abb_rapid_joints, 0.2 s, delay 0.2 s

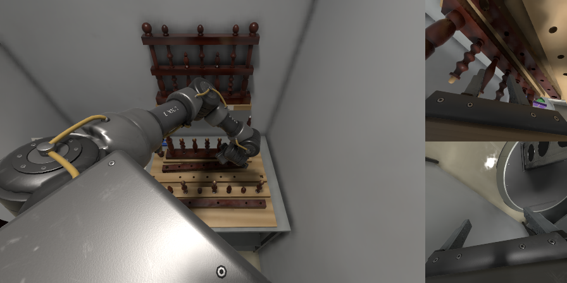R joints -33 27 -38 77 1 -34 45, 10 -299 622, 1 2 -100, 1 100 2, 110. L joints 75 18 -124 83 -79 -42 69, 543 337 914, 35 55 -76, -94 25 -25, 48. Torso joints 919. Base. Head 39 50. Camera 110 48 1610, 50 41 -76, 63 -78 0
T_ROB_R: MoveAbsJ [-32.7,27.3,-38.0,77.0,1.5,-34.3,45.3], vmax, fine, tool0;
T_ROB_R: g_MoveTo 110.0;
T_ROB_L: MoveAbsJ [74.8,18.3,-123.7,83.2,-79.1,-41.9,69.3], vmax, fine, tool0;
T_ROB_L: g_MoveTo 47.6;
Set_torso [918.5];
Set_base [0.0,0.0,0.0];
Set_head [39.1,49.9];

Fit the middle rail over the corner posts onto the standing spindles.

T_ROB_R: MoveAbsJ [-32.7,27.3,-38.0,77.0,1.4,-34.3,45.3], vmax, fine, tool0;
T_ROB_L: MoveAbsJ [73.1,26.8,-118.1,85.1,-72.4,-36.8,72.9], vmax, fine, tool0;
Set_head [39.0,49.9];
